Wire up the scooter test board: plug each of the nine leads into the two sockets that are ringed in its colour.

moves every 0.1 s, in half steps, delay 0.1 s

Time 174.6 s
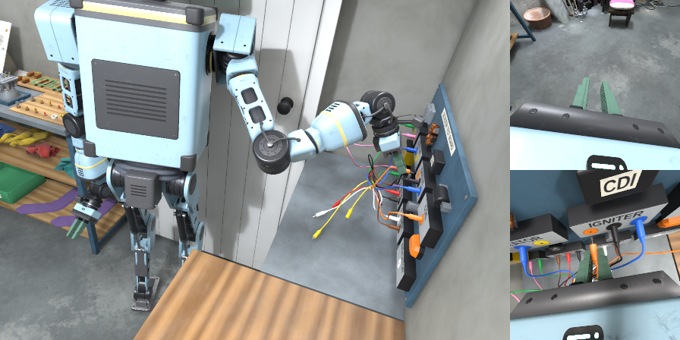C536 R623636456554582481468499405010e527623447 L349774497466555424416519551022e361667539

hold
hold
hold
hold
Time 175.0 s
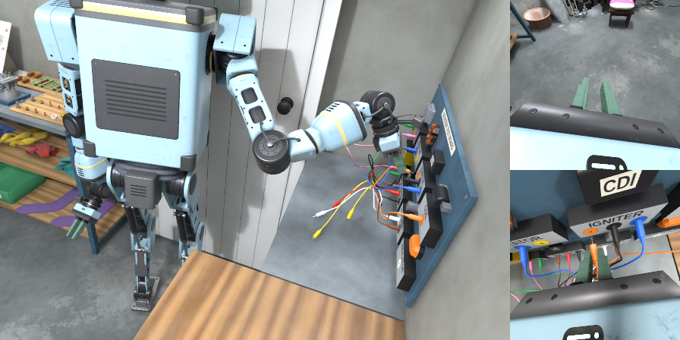C536 R623636456554582481468499405010e527623447 L349774497466555424416519551022e361667539

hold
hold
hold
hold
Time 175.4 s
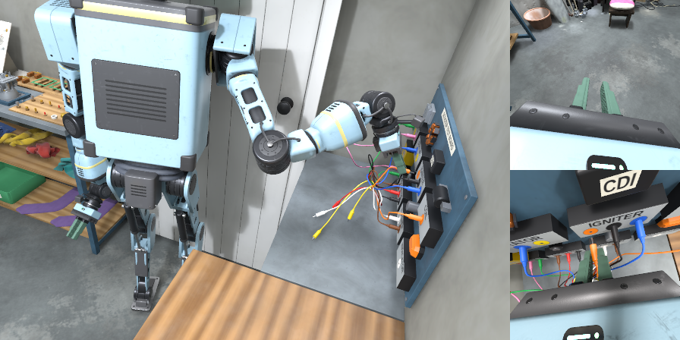C536 R623636456554582481468499405010e527623447 L349774497466555424416519551022e361667539

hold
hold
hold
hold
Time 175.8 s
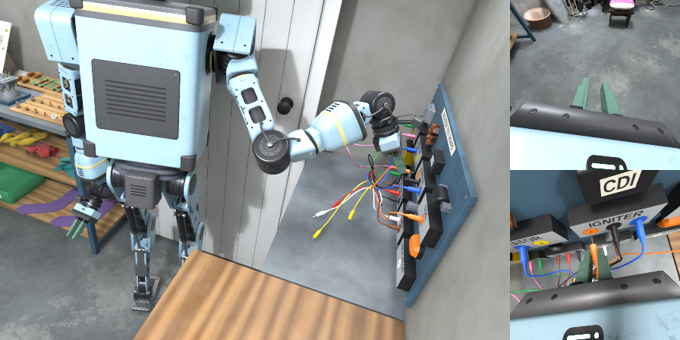C536 R623636456554582481468499405010e527623447 L349774497466555424416519551022e361667539

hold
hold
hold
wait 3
R503500498
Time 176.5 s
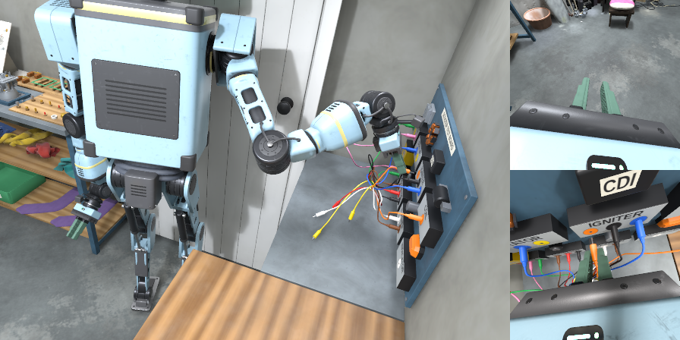C536 R623636456554582481468499405010e527623447 L349774497466555424416519551022e361667539

R508502497
R512502496
R512500496
R509500496
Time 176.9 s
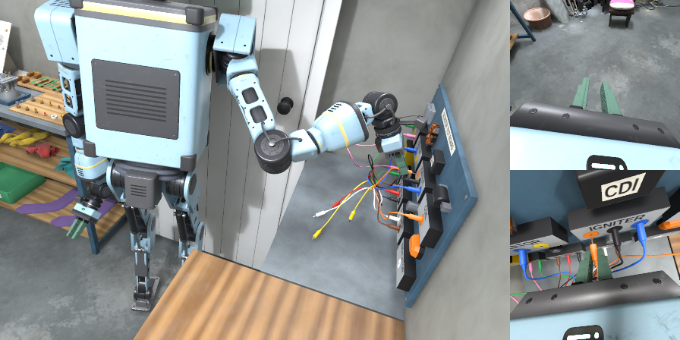C536 R625636455554582481468499405010e528623447 L349774497466555424416519551022e361667539

R509498496
R509498496
R509500496
R512500496
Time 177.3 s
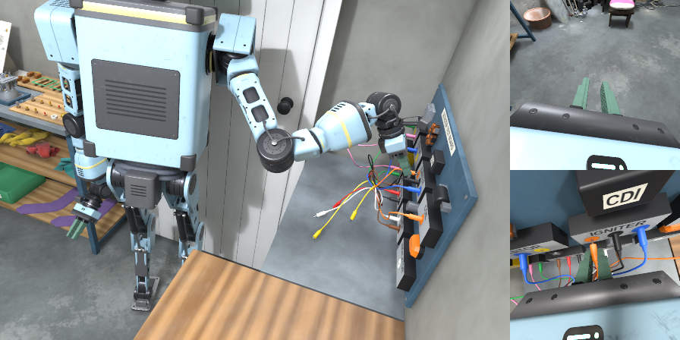C536 R627636455554582481468499405010e529622448 L349774497466555424416519551022e361667539

R515500494
R515500494
R515500494
R520500493
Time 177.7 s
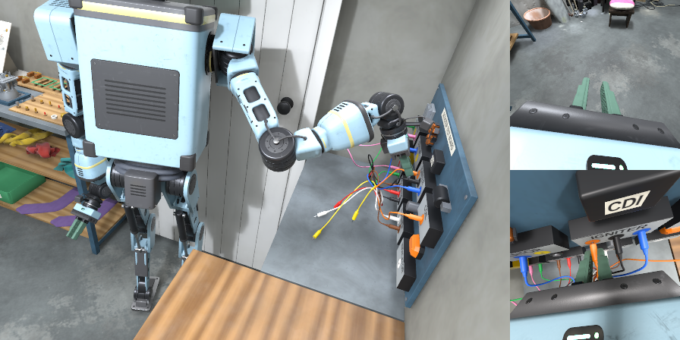C536 R628636454553583481468499405010e531621448 L348774497466555424416519551022e361667539

R523500491499500498500
R504504499500500500500
hold
hold
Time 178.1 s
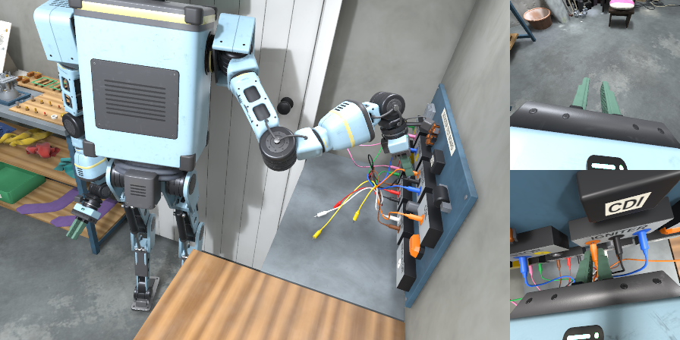C536 R628636454553583481468499405010e531621448 L349774497466555424416519551022e361667539

hold
hold
hold
R502504499
